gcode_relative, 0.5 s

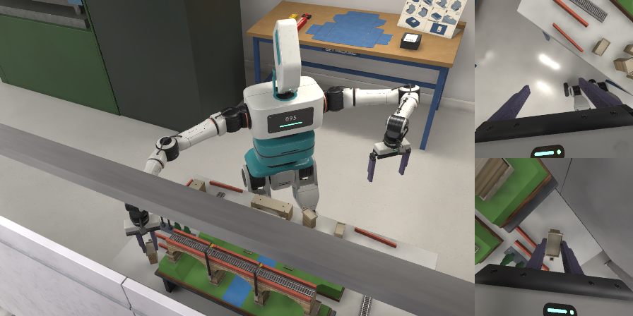R 418 -680 102, 0 0 -100, -3 -100 0, 37. L 420 320 222, 0 0 -100, 0 -100 0, 128. Base. Camera 1553 -479 1444, -75 12 -64, 23 97 -8

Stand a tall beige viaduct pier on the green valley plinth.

T1 G91 G1 X-1.1 Y7.1 Z114.2 A-0.3 B0.0 C2.5 S30.9
